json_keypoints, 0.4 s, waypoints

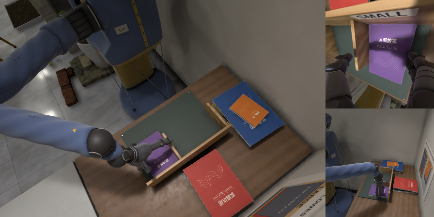R 749 -250 86, 0 44 -90, 0 -90 -44, 152, tips 0 -87 177, 15 87 178, -15 87 178. Base. Camera 996 -257 992, -41 16 -90, 54 83 -10
{"arm": {"points": [749.3, -302.0, 193.6, 749.0, -172.4, 123.2, 749.9, -326.8, 48.2], "thumb": [0.0, -87.0, 176.7], "index": [15.2, 87.0, 177.6], "middle": [-15.2, 87.4, 177.6]}, "base": [0.0, 0.0, 0.000]}

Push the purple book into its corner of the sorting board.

{"arm": {"points": [749.1, -307.5, 194.7, 748.9, -179.2, 124.3, 750.0, -329.2, 50.0], "thumb": [0.0, -87.2, 176.8], "index": [15.2, 83.2, 178.5], "middle": [-15.2, 82.3, 179.2]}}
